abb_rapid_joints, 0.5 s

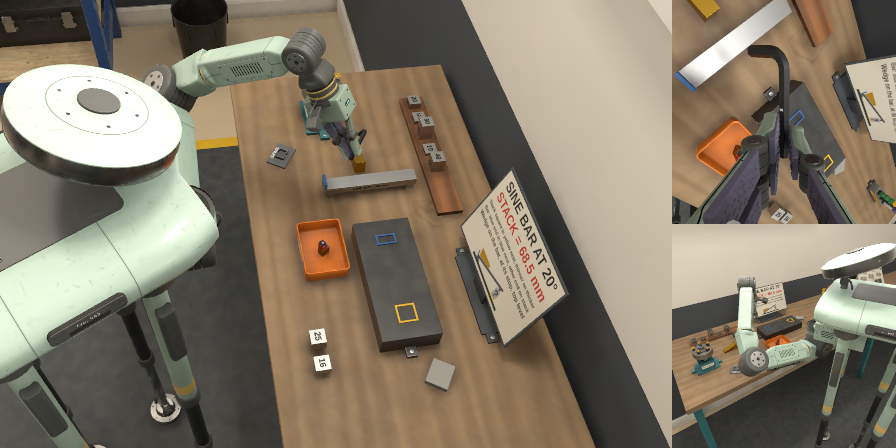R joints -67 98 50 116 61 92 93, 621 -33 228, 23 -42 -88, 40 -78 48, 7. Torso joints 605. Base. Camera -78 -749 1329, 40 43 -81, 78 -62 6
MoveAbsJ [-67.3,98.0,50.0,116.4,60.8,91.8,92.8], vmax, fine, tool0;
g_MoveTo 7.1;
Set_torso [605.4];
Set_base [0.0,0.0,0.0];

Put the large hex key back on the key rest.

MoveAbsJ [-46.8,112.2,56.9,115.3,59.0,93.4,72.9], vmax, fine, tool0;
g_MoveTo 0.0;
Set_base [-0.1,0.0,0.0];
